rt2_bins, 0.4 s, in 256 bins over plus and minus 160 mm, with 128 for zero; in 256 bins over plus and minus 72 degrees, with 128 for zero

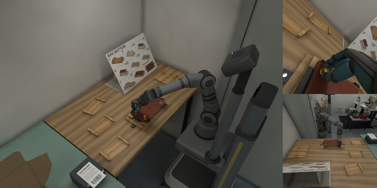R 427 270 56, 0 0 -100, 98 -21 0, 13, tips 12 25 105, 21 49 106, 6 51 106. Base. Camera -179 1008 1006, 46 -60 -65, -79 -62 1

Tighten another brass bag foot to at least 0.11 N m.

0 128 128 128 128 128 79 255 130 141 123 127 123 126 127 123 125 128 128 128
